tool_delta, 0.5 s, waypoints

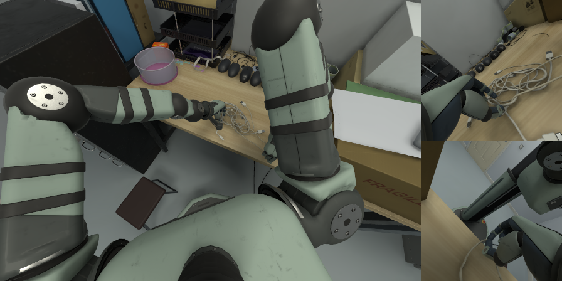R 220 498 200, 0 100 -1, -44 -1 -90, 0, tips 14 33 91, 16 43 92, 6 38 53, -8 36 47. L 49 490 381, 28 96 7, -47 20 -86, 10, tips 13 -23 105, 13 -55 106, 5 -36 62, -8 -34 55. Camera 1283, 0 88 48, 100 0 0

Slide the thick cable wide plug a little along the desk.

R500500500t503518488i504485488m500500500r500499501 L509498529480500500499t500500500i500500500m500500499r500500500
